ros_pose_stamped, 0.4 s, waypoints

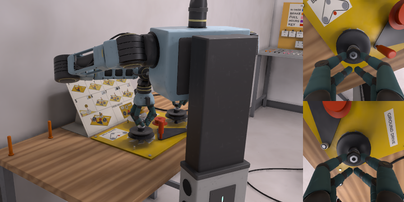R 437 -175 112, 0 0 -100, 99 13 0, 26, tips 18 -20 131, 19 22 131, -19 7 127, -19 -9 127. L 265 101 113, 1 0 -100, -1 -100 0, 26, tips 19 21 131, 19 -22 132, -19 -10 128, -19 10 128. Base. Camera -892 616 608, 86 -41 -30, -42 -91 2
right_pose: {position: {x: 0.4372, y: -0.1747, z: 0.1120}, orientation: {x: 0.661, y: 0.750, z: 0.000, w: 0.002}}
right_gripper: {position: 0.0259}
right_thumb: {thumb_x: 0.0183, thumb_y: -0.0203, thumb_z: 0.1309}
right_index: {index_x: 0.0186, index_y: 0.0218, index_z: 0.1312}
right_middle: {middle_x: -0.0186, middle_y: 0.0073, middle_z: 0.1274}
right_ring: {ring_x: -0.0186, ring_y: -0.0092, ring_z: 0.1275}
left_pose: {position: {x: 0.2655, y: 0.1011, z: 0.1126}, orientation: {x: -1.000, y: 0.006, z: -0.005, w: 0.002}}
left_gripper: {position: 0.0262}
left_thumb: {thumb_x: 0.0187, thumb_y: 0.0208, thumb_z: 0.1311}
left_index: {index_x: 0.0186, index_y: -0.0217, index_z: 0.1316}
left_middle: {middle_x: -0.0186, middle_y: -0.0100, middle_z: 0.1285}
left_ring: {ring_x: -0.0186, ring_y: 0.0097, ring_z: 0.1282}
base: {forward: 0.0000, left: 0.0000, turn_left: 0.000}

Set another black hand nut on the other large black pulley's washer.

right_pose: {position: {x: 0.4223, y: -0.1681, z: 0.1116}, orientation: {x: 0.942, y: 0.336, z: -0.001, w: 0.001}}
right_gripper: {position: 0.0109}
right_thumb: {thumb_x: 0.0183, thumb_y: -0.0153, thumb_z: 0.1301}
right_index: {index_x: 0.0186, index_y: 0.0121, index_z: 0.1284}
right_middle: {middle_x: -0.0186, middle_y: 0.0116, middle_z: 0.1285}
right_ring: {ring_x: -0.0186, ring_y: -0.0135, ring_z: 0.1287}
left_pose: {position: {x: 0.2744, y: 0.1201, z: 0.1123}, orientation: {x: -0.866, y: 0.500, z: -0.004, w: -0.001}}
left_gripper: {position: 0.0115}
left_thumb: {thumb_x: 0.0187, thumb_y: 0.0157, thumb_z: 0.1302}
left_index: {index_x: 0.0186, index_y: -0.0111, index_z: 0.1287}
left_middle: {middle_x: -0.0186, middle_y: -0.0111, middle_z: 0.1293}
left_ring: {ring_x: -0.0186, ring_y: 0.0109, ring_z: 0.1294}
base: {forward: 0.0000, left: -0.0003, turn_left: 0.000}
